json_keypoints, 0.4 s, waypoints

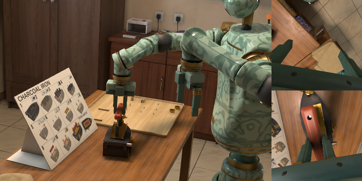R 536 37 950, 0 2 -100, -100 8 0, 24. L 315 363 1117, 0 -1 -100, -30 96 -1, 110. Base. Camera 499 1714 1635, -1 -94 -33, -100 -1 6
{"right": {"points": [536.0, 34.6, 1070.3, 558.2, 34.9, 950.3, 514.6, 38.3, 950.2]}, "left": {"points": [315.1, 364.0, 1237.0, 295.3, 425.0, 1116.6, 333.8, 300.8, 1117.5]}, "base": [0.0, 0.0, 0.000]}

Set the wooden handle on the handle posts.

{"right": {"points": [535.5, 35.0, 1044.9, 552.3, 35.8, 925.0, 519.7, 38.3, 924.9]}, "left": {"points": [315.1, 363.9, 1237.1, 295.3, 424.9, 1116.6, 333.8, 300.7, 1117.5]}, "base": [0.1, 0.0, 0.000]}
